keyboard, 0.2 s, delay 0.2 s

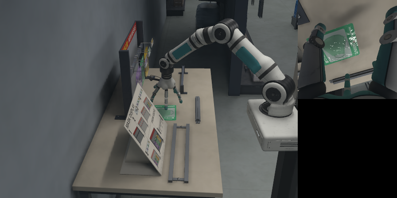R 57 975 1780, -3 99 13, 97 0 26, 158, tips 0 -91 147, 112 -36 129, 53 73 147, -53 73 147, -113 -37 129. Base. Camera 1057, -2 48 88, 100 5 0

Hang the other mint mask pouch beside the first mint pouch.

> a1 f4 i1 e1
